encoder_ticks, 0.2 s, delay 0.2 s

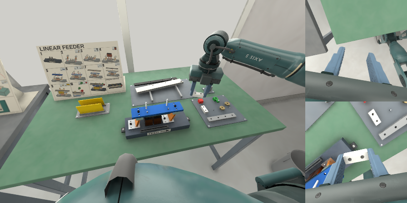R joints 87 59 -82 104 -90 97 69, 452 -288 156, -1 -1 -100, -41 -91 1, 45. L joints 122 90 -101 118 100 -107 4, 329 413 233, 1 0 -100, -43 -90 -1, 45. Torso joints 384. Base. Head -11 45. Camera 109 -16 494, 69 -14 -71, -19 -98 0
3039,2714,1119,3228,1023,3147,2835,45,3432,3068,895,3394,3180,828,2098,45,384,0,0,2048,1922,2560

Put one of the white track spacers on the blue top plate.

3059,2623,1140,3252,1047,3181,2599,35,3432,3068,895,3394,3181,828,2098,45,383,0,0,2048,1922,2560
